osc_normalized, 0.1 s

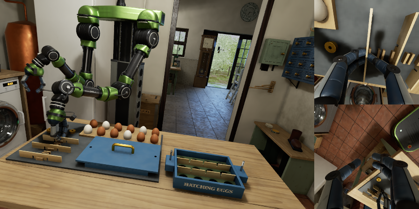R 468 -304 179, 11 -8 -99, -82 56 -14, 25, tips 0 -22 145, 12 20 146, -12 20 146. L 619 29 39, -11 -3 -99, 97 22 -11, 0, tips 0 8 146, 12 -8 146, -12 -8 147. Base. Camera 1198 645 501, -92 -25 -32, -30 95 12

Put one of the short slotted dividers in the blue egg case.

[0.000, 0.000, 0.000, 0.000, 0.000, 0.000, 0.60, 0.000, 0.000, 0.000, 0.000, 0.000, 0.000, 0.000, 0.000, 0.000, 0.000, 0.001, 0.035, 0.000, 0.000, 0.000, 1.00, 0.000, 0.000, 0.000, 0.000, 0.000, 0.000, 0.000, 0.000, 0.000, 0.000, 0.000, 0.000]
